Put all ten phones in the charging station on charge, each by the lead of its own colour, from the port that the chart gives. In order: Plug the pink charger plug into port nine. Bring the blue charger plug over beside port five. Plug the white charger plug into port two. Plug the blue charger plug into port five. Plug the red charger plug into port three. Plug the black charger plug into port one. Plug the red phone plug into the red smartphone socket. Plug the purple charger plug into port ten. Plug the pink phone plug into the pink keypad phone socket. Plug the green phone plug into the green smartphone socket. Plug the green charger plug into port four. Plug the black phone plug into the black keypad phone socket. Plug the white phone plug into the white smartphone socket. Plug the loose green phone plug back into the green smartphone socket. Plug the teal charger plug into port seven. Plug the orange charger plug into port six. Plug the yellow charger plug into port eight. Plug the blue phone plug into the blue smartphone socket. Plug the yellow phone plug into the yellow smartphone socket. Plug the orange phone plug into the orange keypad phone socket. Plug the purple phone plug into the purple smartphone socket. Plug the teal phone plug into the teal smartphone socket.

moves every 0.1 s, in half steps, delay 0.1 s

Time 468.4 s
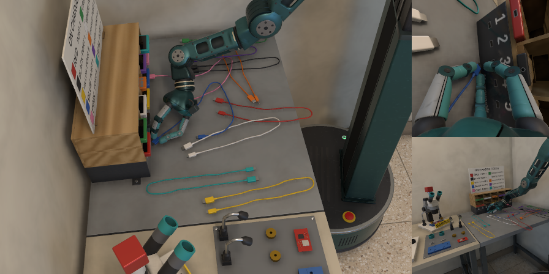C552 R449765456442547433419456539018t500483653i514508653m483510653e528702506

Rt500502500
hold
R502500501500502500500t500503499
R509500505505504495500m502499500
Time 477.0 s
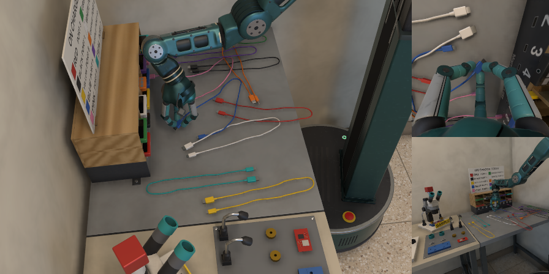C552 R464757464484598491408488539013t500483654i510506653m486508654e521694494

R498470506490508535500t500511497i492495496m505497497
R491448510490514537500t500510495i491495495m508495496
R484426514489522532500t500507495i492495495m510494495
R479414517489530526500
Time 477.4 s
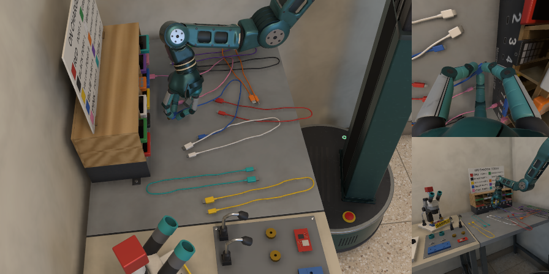C552 R462746466459590487418470549012t500486653i509505653m485509655e533704498

R472408519488534520500
R470410519488534513500
R467408520487534509500
R465410519486532506500
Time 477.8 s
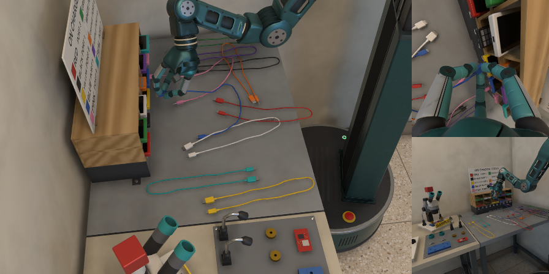C552 R454724471446584491439468572012t500485652i509505653m485509655e532704500

R458422517489528501500
R450440515493522496500
R452470507496514493500
R458498501498506491500
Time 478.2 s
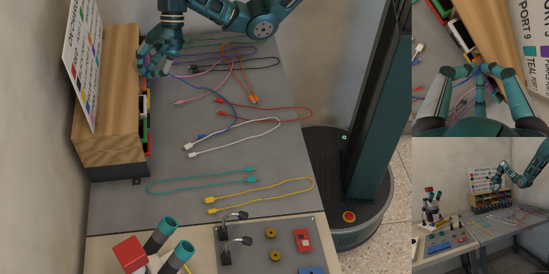C552 R445714473448585495449474582012t500485652i509505653m485509655e522696500

R473510499500502494500
hold
hold
hold
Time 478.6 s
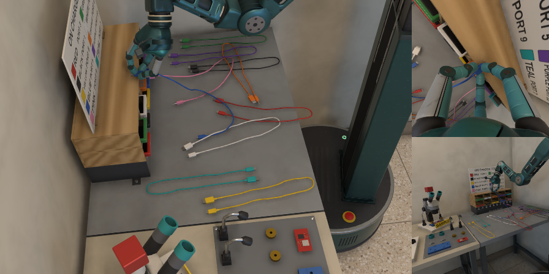C552 R442715473449586495449475582012t500485652i509505653m485509655e519694500

hold
hold
hold
hold
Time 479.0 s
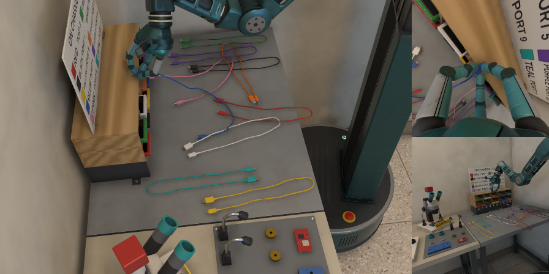C552 R442715473449586495449474582012t500485652i509505653m485509655e519694500

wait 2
R501502496500500508500t500498501i499500499m508495496
R502506492498500514500t500496501m509495495
R504508495499500510500i500500499
R501506498t500500499i499500498m509495495
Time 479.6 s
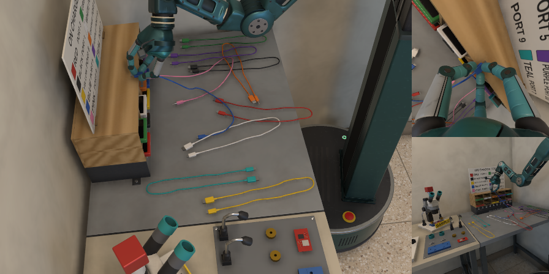C552 R443716472444582494450472582014t500480654i510506653m488507653e522697500

Rt500504498i498499498m508495496
R500504500t500508497i497498498m507496497
hold
Rt500504499i498499500m502499500
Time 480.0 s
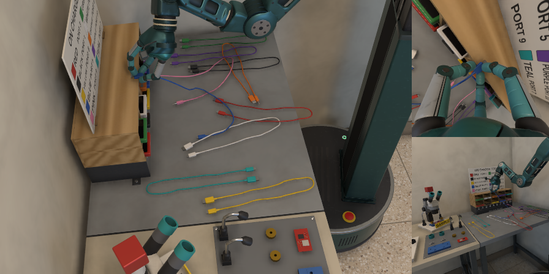C552 R443716472444582495450471582013t500481653i511506652m488507652e523697500

Ri501501500m497502500
Rt500504498i502501500m496502500
Rt500505498i504502500m496502500
Rt500504497i504502499m496502499
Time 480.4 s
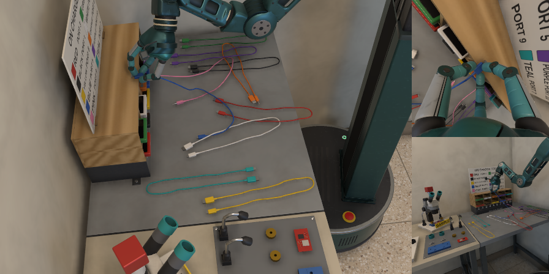C552 R443716472444582495450471582016t500483652i512507652m484509653e523697500

Ri504502500
Rt500500499i502501500m500500499
hold
hold
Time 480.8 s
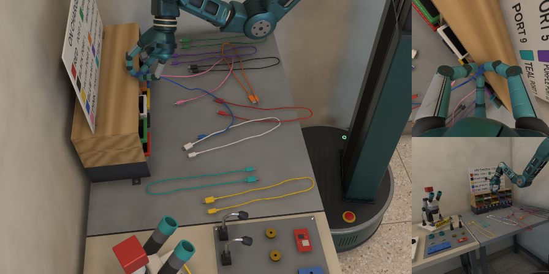C552 R443717472444583495450472582019t500485651i515509652m482511652e523697500

Rt500498502i497498501m504498501
Rt500498502
Ri497498500m504498500
Ri496498499m505497499
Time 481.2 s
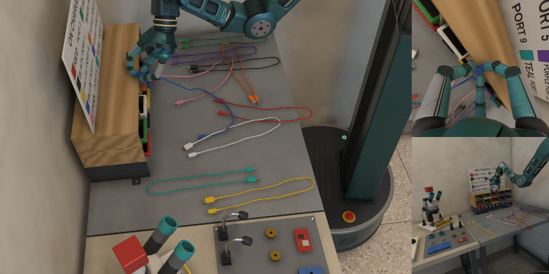C552 R443716472444582495450471582018t500482653i513508653m484509653e523697500

Ri496498498m506497498
Ri496498497m505497497
Rt500500499m504498497
R500504500t500501499i498499498m501499498
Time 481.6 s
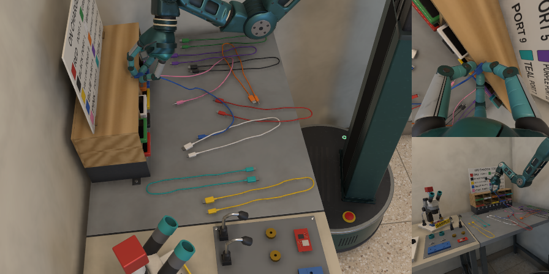C552 R443716472444582495450471582015t500481653i511506651m486508652e523697500

Ri499499499m500500498
R500502500
Rt500501500i501501502m499501501
Rm500500502
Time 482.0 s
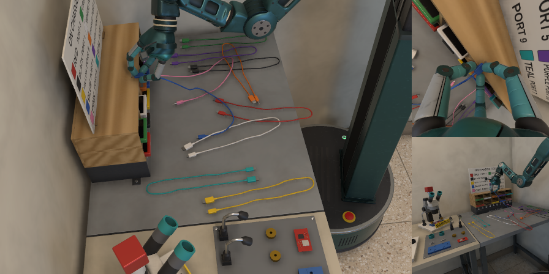C552 R443717472444582495450471582016t500482652i511507651m485509651e523697500

R500502500499500502500t500502501m502499501
R502502501500500508500i501501502m502499501
R504504501498500516500i502501501
R506506500499500518500t500501499m501499499
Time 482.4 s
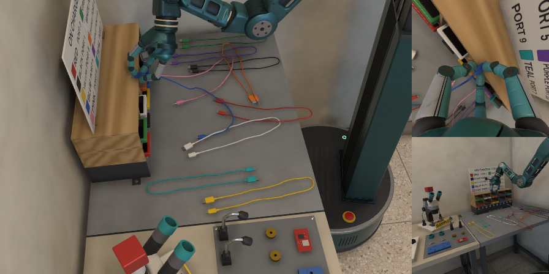C552 R443717472439579494452469582016t500483654i513507653m485509654e526699500

R506506502499500518500
R504504501499500512500
hold
hold
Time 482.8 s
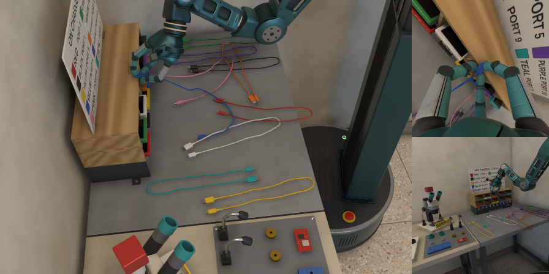C552 R444717472432573493455466583017t500482653i514508653m485509653e531703501

hold
hold
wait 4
R500504500498500506500
R500504500499500510500
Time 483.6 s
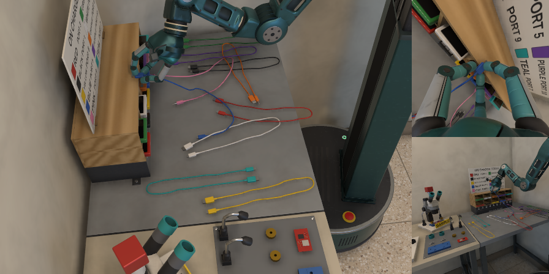C552 R444717472430571493456465583017t500483653i514508653m485509653e531704501

R500504500500500508500
Rt500499499i497498498m500500499
Ri496498497
Ri495497497
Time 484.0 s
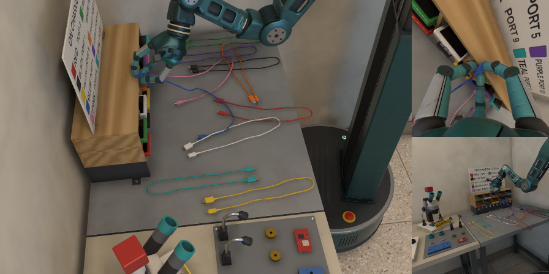C552 R444717472428569493457464583017t500482652i513507652m485509652e533705501

Rt500503500i495497497m504498500
Ri495497498
Rt500504501
R500502500t500505500i495497499m504498500
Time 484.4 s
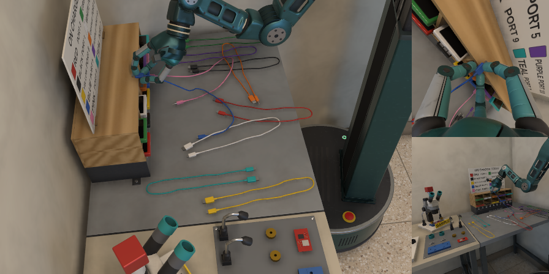C552 R444717472428569493457464583016t500483653i512507652m485508653e533705501

Rt500506499i495497499
Rt500507498i495497499
hold
hold
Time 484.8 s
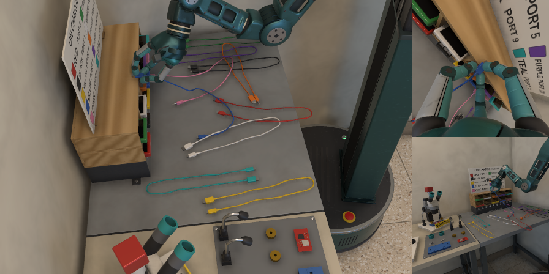C552 R444717472428569493457464583015t500484654i512507653m485509654e533705501

hold
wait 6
R526496505498500508500
R552496508493498517500
R559520506489496526500
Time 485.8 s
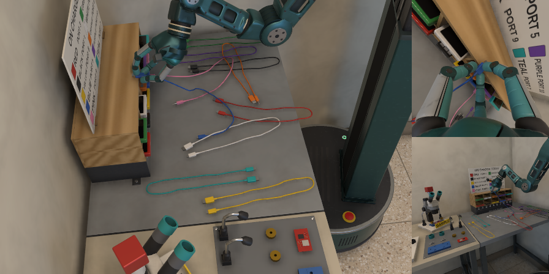C552 R447717473426567492458463583015t500484654i512507653m485509655e540709503

R550552506485494531500
R532576503486496534500
R516588502488498534500
R506594500493502533500
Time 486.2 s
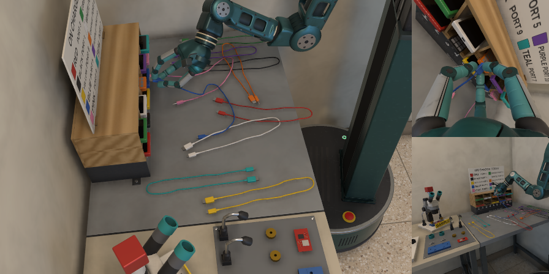C552 R456728474414548484464463585014t500484654i512507653m485509655e563717508

R502594501497506532500
R500592500504508528500
R498588499511508522500
R490578497511506513500
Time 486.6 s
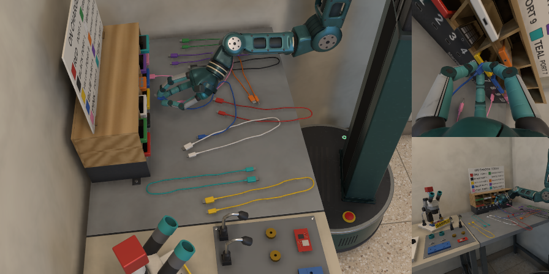C552 R456747474405528488476456587014t500484654i512507653m485509655e571718508

R482562497507502506500
R484536498504500501500
hold
hold
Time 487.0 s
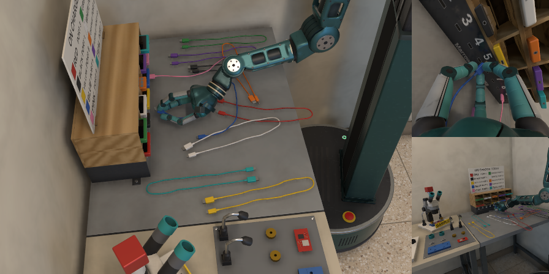C552 R453758474403524491480451585014t500484654i512507653m485509655e568718507

hold
hold
hold
hold
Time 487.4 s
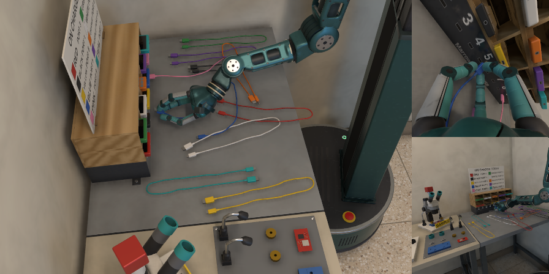C552 R453757473403524491480451585014t500484654i512507653m485509655e568718507

hold
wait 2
Rt500499498i496498499m506496497
Rt500498498i494496498m509495496
Rt500497498i493496498
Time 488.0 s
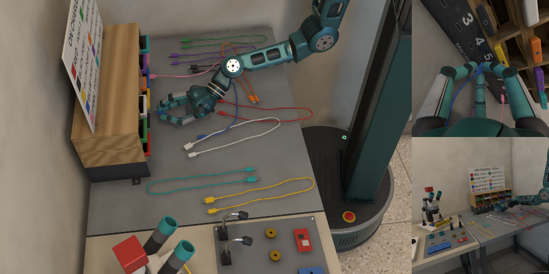C552 R453757473403524491479451585015t500483653i511507654m485508654e568718507

Rt500501497i492496496m509495495
Rt500505497i492495495m509495495
Rt500510497i495497496m509495495
hold
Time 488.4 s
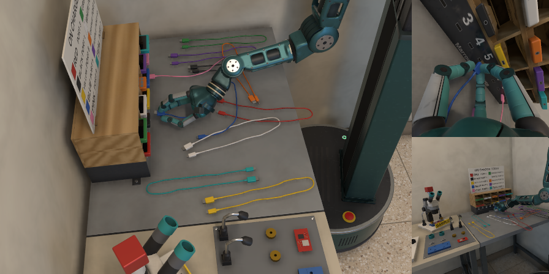C552 R453757473403524491479451585009t500480652i505503651m489506652e568718507

hold
Rt500506500i506504503m501500500
Rt500506501i509505505
Ri509505504
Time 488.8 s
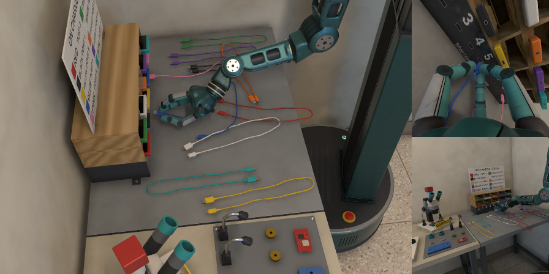C552 R453757473403524491479451585013t500482654i510506653m487508654e568718507

Rt500509498i502501501
Rt500509496i497498499m503498499
Rt500507496m503498499
hold
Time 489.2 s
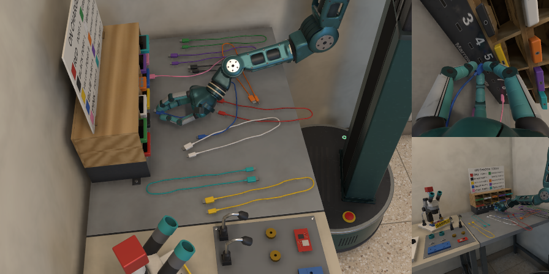C552 R453757473403524491479451585014t500485654i511506654m484509655e568718507

hold
hold
hold
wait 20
R516482500
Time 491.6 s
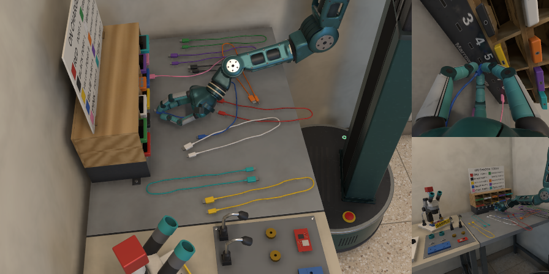C552 R453757473403524491479451585013t500486653i509505653m483510656e568718507

R529460502498500501500
R527434501498498501500
R516414500498498501500
R506406500498498499500
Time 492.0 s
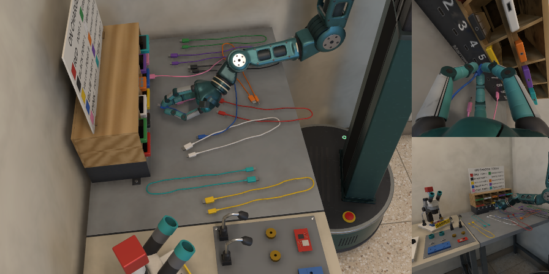C552 R458745474403524489479452585013t500486653i509505653m483510656e575718509

R494406498499498498500
R480412496501500496500
R466424495503504497500
R454450493504504495500
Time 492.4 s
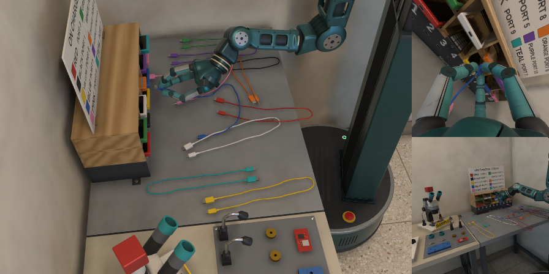C552 R456728473404526489478453585013t500486653i509505653m483510656e569718508

R450476494
R466492497
R488500499501500498500
hold
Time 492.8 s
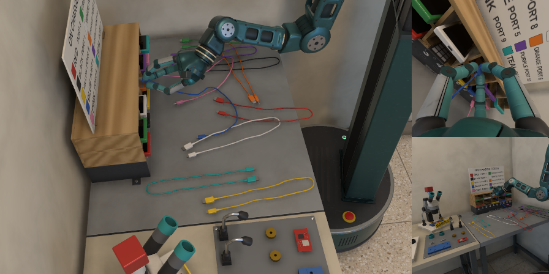C552 R448723472404528491478452585013t500486653i509505653m483510656e561717506

hold
R498498499
R494498498
R496494499
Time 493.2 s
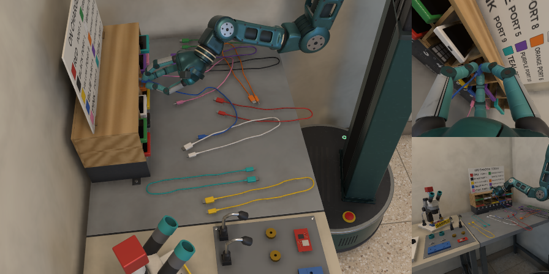C552 R448723472405529491477452585013t500486653i509505653m483510656e560716506

R501490498
R504488499
R504488501499500502500
R504490501
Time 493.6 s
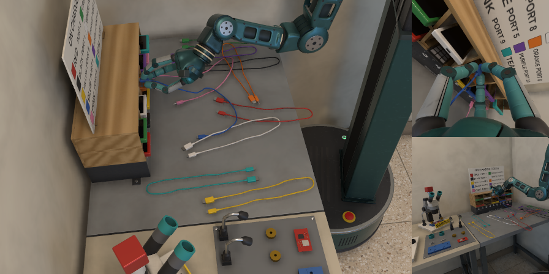C552 R448721472405529491477452585013t500486653i509505653m483510656e560716506

R504490501
R502490501
R502490501
hold
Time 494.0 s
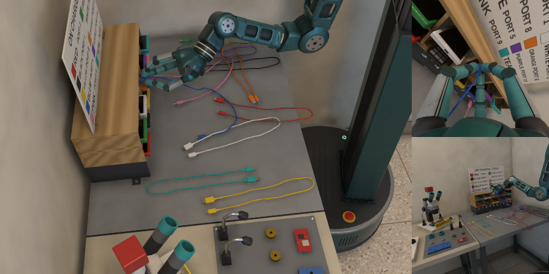C552 R448719472404528491478452585013t500486653i509505653m483510656e560716506

hold
R504502499
R508504500
R506504500
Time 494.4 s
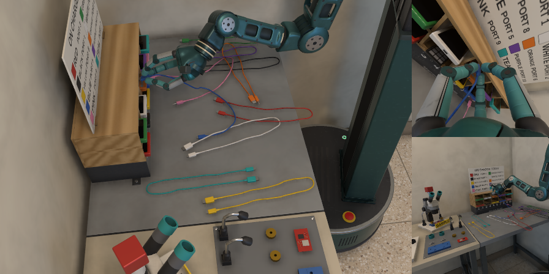C552 R449719472404528491478452585013t500486652i509505653m483510656e561717506

R502502501
hold
hold
R520514502499500498500
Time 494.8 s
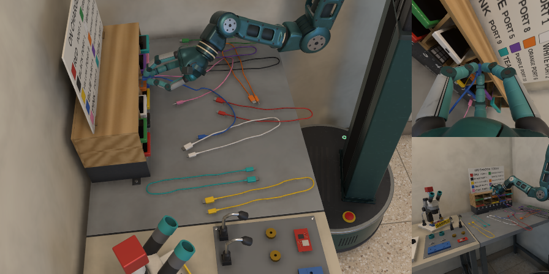C552 R449720472404528491478452585013t500486652i509505653m483510656e562717506

R538532505
R538558505499500496500
R524578503500498492500
R510594501500498492500
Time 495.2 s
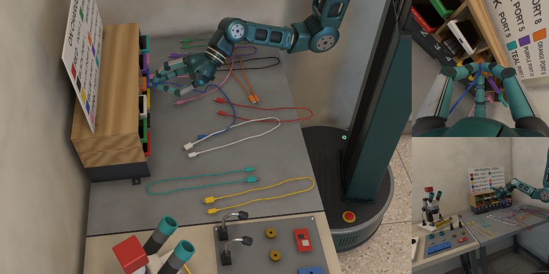C552 R456731473406532490475453585013t500486652i509505653m483510656e569718508

R500598500500500492500
R496596499503500490500
R494588498503500490500
R484570498500502492500
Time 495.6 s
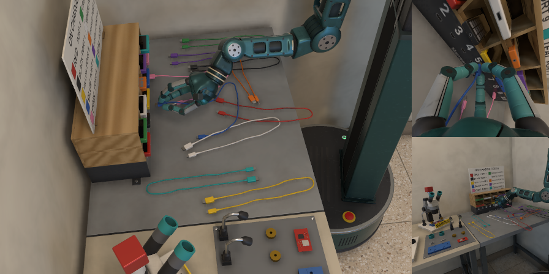C552 R456751473408537491473454584013t500486652i509505653m483510656e568718508

R476548497500502494500
R482524499501500496500
R494508500
hold
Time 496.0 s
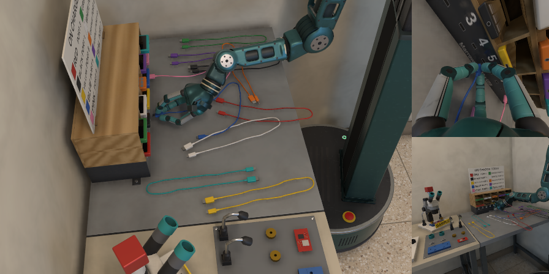C552 R452758472409540491472455585013t500486652i509505653m483510656e564717507

hold
hold
R500500500501500498500
hold
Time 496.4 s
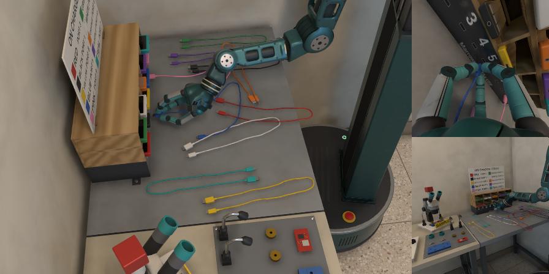C552 R453758472409541491472455584013t500486652i509505653m483510656e564717507

hold
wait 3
Rt500496500i499500499m504497498
Rt500494500m504498499
Rt500493500m503498499
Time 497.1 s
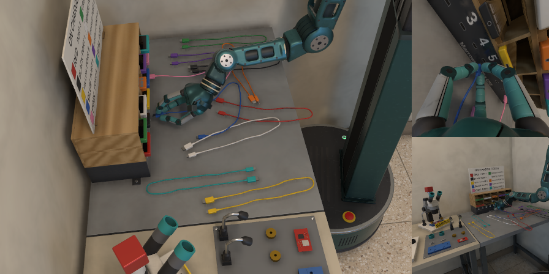C552 R453758472409541491472455584013t500484653i509505653m484509655e564717507

Rm501499500
Rt500501500
Rt500504500
Rt500505500
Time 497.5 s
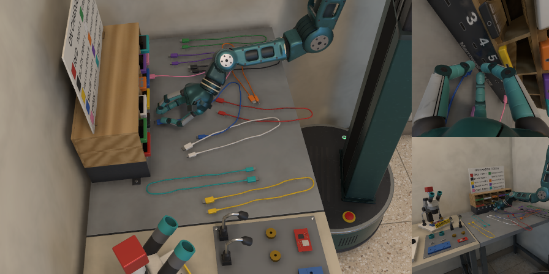C552 R453758472409541491472455584014t500480653i509505652m486508655e564717507

hold
hold
hold
hold
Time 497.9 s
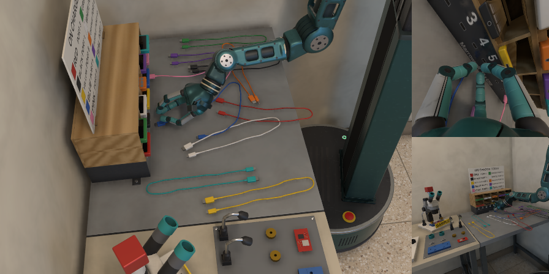C552 R453758472409541491472455584012t500484653i509505652m486508655e564717507

hold
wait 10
R513484504500498494500
R526470510499494483500
R528468512502492469500
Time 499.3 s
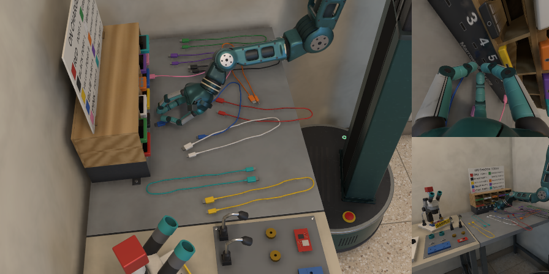C552 R454756473411544490469456584012t500484653i509505652m486508655e565717507

R523476513505490460500
R520476516508490458500
R522476519508492465500
R515482513506496479500
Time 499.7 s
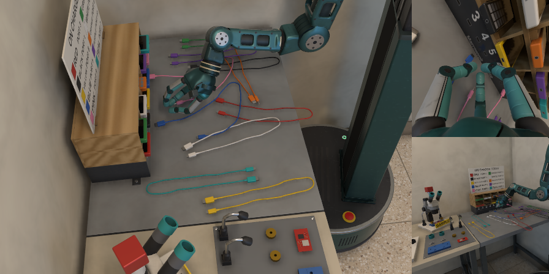C552 R461750476428568487451464579012t500484653i509505652m486508655e558716507

R507494506
hold
hold
hold
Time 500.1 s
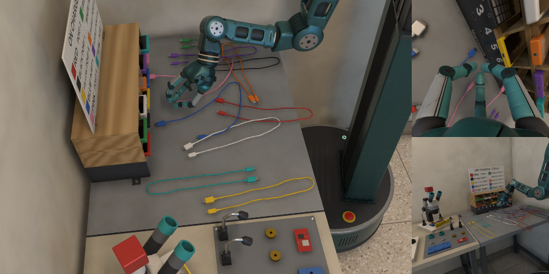C552 R462749477430571487450465579012t500484653i509505652m486508655e557716507

hold
hold
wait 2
Rt500492500i505503500m495503499
hold
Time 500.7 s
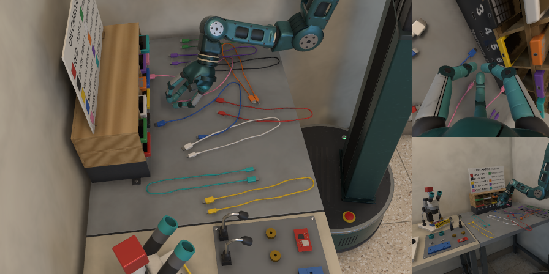C552 R462750477430571487450465579012t500484653i509505652m486508655e557716507

hold
Rm496502499
hold
Rm499501499
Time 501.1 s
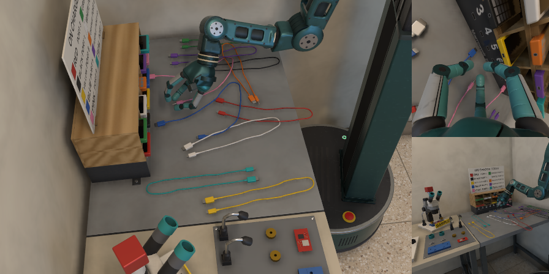C552 R462750477430571487450465579025t500476653i514508652m480512653e557716507

hold
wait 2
R488514492500496500500
R477528487500494500500
R469536483501492498500
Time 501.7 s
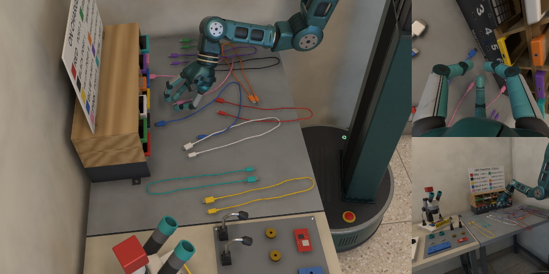C552 R460752476431571486448465578025t500476653i514508652m480512653e555715507

R469536483501492498500
R469534483500492500500
R473534484500494500500
R482526491
